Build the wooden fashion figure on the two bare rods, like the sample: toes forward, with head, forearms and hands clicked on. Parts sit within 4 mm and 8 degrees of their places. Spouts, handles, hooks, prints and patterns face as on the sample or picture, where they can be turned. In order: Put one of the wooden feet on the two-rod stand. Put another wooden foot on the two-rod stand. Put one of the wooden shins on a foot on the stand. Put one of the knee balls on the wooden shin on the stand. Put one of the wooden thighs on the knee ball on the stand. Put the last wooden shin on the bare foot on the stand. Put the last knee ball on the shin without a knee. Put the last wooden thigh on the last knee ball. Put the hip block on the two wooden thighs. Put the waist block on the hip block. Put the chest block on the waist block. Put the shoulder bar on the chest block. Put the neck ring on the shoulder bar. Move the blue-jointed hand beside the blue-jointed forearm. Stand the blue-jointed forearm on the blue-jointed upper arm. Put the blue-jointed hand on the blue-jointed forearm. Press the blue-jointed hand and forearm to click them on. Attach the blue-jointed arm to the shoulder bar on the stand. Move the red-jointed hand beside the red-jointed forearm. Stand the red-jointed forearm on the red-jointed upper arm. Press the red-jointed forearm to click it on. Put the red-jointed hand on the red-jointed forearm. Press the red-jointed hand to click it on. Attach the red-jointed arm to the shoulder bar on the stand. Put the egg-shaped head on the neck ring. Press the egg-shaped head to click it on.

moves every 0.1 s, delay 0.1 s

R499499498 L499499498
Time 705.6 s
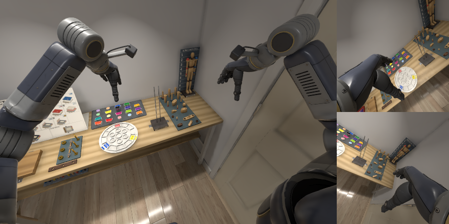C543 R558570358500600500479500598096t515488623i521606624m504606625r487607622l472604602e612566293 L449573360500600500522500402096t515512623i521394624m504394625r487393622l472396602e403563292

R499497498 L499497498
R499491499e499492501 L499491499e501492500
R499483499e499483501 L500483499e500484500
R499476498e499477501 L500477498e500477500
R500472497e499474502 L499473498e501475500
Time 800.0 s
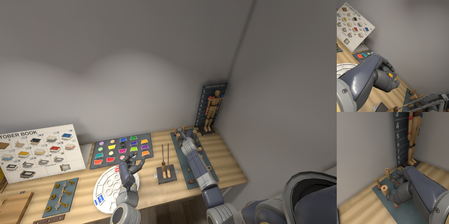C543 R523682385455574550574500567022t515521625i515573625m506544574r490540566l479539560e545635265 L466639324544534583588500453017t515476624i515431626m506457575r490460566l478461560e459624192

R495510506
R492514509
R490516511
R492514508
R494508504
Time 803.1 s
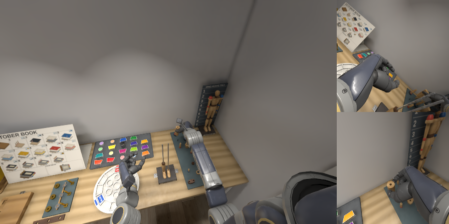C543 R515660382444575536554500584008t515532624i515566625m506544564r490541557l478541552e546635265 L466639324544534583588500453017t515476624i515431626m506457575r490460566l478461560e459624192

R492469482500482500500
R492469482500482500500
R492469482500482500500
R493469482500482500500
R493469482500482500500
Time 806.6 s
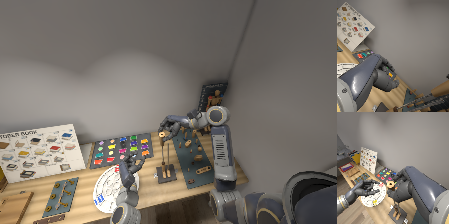C543 R494612332442573464444496583009t515532624i515566625m506545563r490542556l478542551e549632277 L466639324544534583588500453017t515476624i515431626m506457575r490460566l478461560e459625192

hold
hold
R500507499
R500517499
R500530499t502512497r500501499
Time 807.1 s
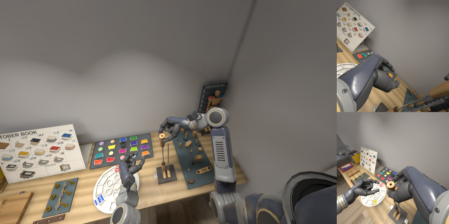C543 R494615332442573464444496583009t515532624i515566625m506545563r490542556l478542551e549633276 L466639324544534583588500453017t515476624i515431626m506457575r490460566l478461560e459625192

R500541499
R500548499
R500551499
R500550499
R500546499
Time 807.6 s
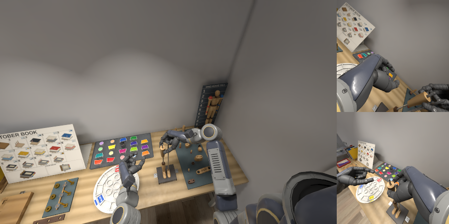C543 R494639332442573464444496583009t515531624i515565625m506545563r490543556l478542551e549636262 L466639324544534583588500453017t515476624i515431626m506457575r490460566l478461560e459625192

R500536499
R500526499
R500516499
R500508499
R500503499
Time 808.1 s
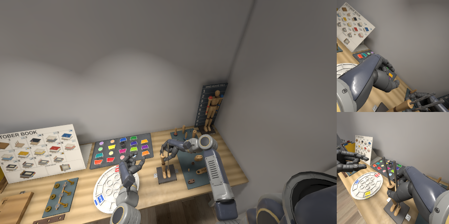C543 R494655332442573464444496583009t515531624i515565625m506545563r490543556l478542551e549636255 L466639324544534583588500453017t515476624i515431626m506457575r490460566l478461560e459625192

hold
hold
Rt501510497i502490497
Rt500503499i500497499
Rt500499500i500501500
Rt500498500i500502500
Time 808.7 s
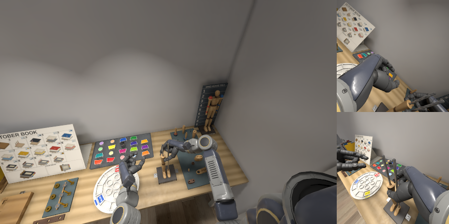C543 R494655332442573464444496583010t516531624i516566625m506545563r490543556l478542551e549636255 L466639324544534583588500453017t515476624i515431626m506457575r490460566l478461560e459625192

Rt500497500i500503500
Rt500496500i500504500
Rt500496500i500503500m500500501r500500501
R500500498t500496500i500501500m500499505r500499502l500500503
R501499499m500500506r500498506l501498505
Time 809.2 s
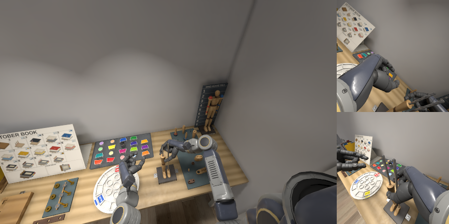C543 R494655332442573464444496583017t515526624i515570625m506545563r490543556l478542551e549636255 L466639324544534583588500453017t515476624i515431626m506457575r490460566l478461560e458625192

R507495503t500498500m500500506r500499504l501497505
R514491508m500500506r500499506l501498505
R522488516500502499500m500499504r500499505l500500503
R528487523500504499500i500501500m500499504l500500502
R528495529500510498500m500500502r500500502l500500502
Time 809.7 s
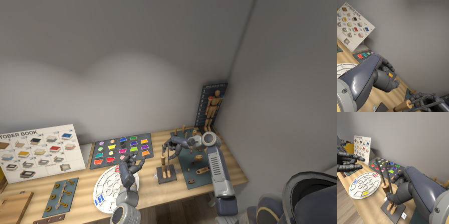C543 R500652336442574465445496583019t515523624i515570625m506544572r490540563l478539558e549636259 L466639324544534583588500453017t515476624i515431626m506457575r490460566l478461560e459625192

R524506533500515497500r500500501
R521511535500518496500l501500501
R519512535499518496500
R519512535500518496500
R520512535500518495500
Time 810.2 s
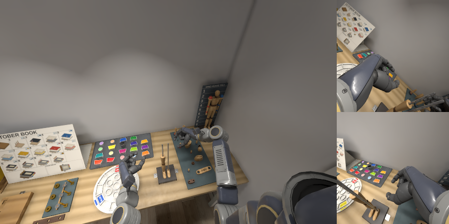C543 R513655355439576480469500595019t515523624i515571625m506544574r490540566l479539560e550635266 L466639324544534583588500453017t515476624i515431626m506457575r490460566l478461560e458625192

R519512535500518495500
R519511535500519496500
R519511535500519496500
R519512535500518496500
R519512535500518495500
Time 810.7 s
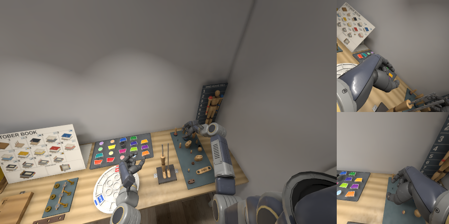C543 R524662376441581500503502600019t515523624i515571625m506544574r490540566l479539560e550634273 L466639324544534583588500453017t515476624i515431626m506457575r490460566l478461560e458625192

R519511535500518495500
R518511535500519496500
R517513535500518496500
R511518531500515496500
R504522526500512497500
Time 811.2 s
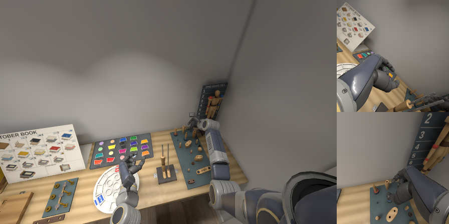C543 R535669397451585517536502593019t515523624i515571625m506544574r490540566l479539560e549629285 L466639324544534583588500453017t515476624i515431626m506457575r490460566l478461560e458624191

R497521516500507498500
R494516507501503499500
R495508501
hold
R499499499
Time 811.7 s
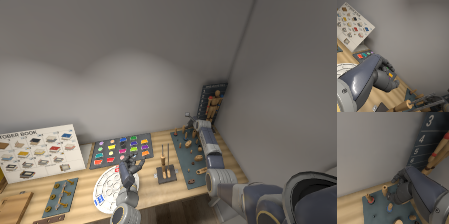C543 R534679405455586523546500589019t515523624i515571625m506544574r490540566l479539560e547626291 L466639323544534583588500453017t515476624i515431626m506457575r490460566l478461560e459624191

hold
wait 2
R500499499
hold
R500500499
R498504501
